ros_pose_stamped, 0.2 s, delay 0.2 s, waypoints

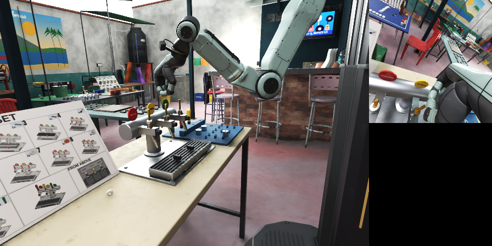R 598 174 1038, 1 4 -100, 83 -56 -1, 0, tips 22 47 128, 25 63 130, 8 53 83, -14 50 74. Base. Camera 261 948 1149, 31 -92 -25, -95 -31 -4
pose: {position: {x: 0.5981, y: 0.1739, z: 1.0379}, orientation: {x: -0.882, y: -0.471, z: -0.017, w: 0.016}}
gripper: {position: 0.0000}
thumb: {thumb_x: 0.0221, thumb_y: 0.0472, thumb_z: 0.1281}
index: {index_x: 0.0252, index_y: 0.0625, index_z: 0.1303}
middle: {middle_x: 0.0083, middle_y: 0.0528, middle_z: 0.0830}
ring: {ring_x: -0.0135, ring_y: 0.0497, ring_z: 0.0736}
base: {forward: 0.0000, left: 0.0000, turn_left: 0.000}

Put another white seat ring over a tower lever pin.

pose: {position: {x: 0.6034, y: 0.1912, z: 1.0463}, orientation: {x: -0.858, y: -0.514, z: -0.015, w: 0.013}}
thumb: {thumb_x: 0.0223, thumb_y: 0.0482, thumb_z: 0.1275}
index: {index_x: 0.0251, index_y: 0.0614, index_z: 0.1300}
middle: {middle_x: 0.0083, middle_y: 0.0529, middle_z: 0.0824}
ring: {ring_x: -0.0135, ring_y: 0.0497, ring_z: 0.0735}
